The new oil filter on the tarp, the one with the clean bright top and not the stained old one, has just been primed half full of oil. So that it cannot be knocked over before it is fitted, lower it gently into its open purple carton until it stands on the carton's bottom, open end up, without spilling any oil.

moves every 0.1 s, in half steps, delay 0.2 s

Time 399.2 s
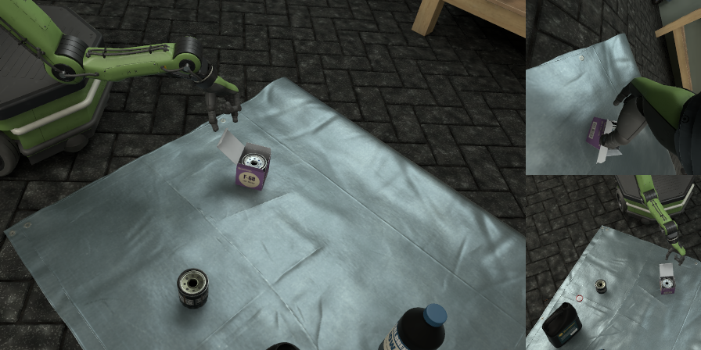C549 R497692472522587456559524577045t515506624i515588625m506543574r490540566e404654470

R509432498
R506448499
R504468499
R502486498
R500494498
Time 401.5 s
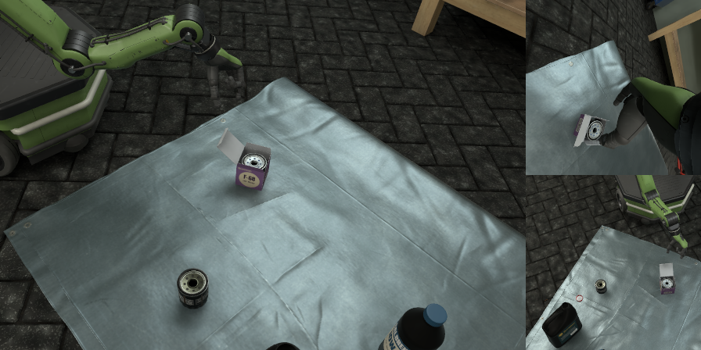C549 R499676471522587456559524577045t515506624i515588625m506544574r490540566e409651470

done
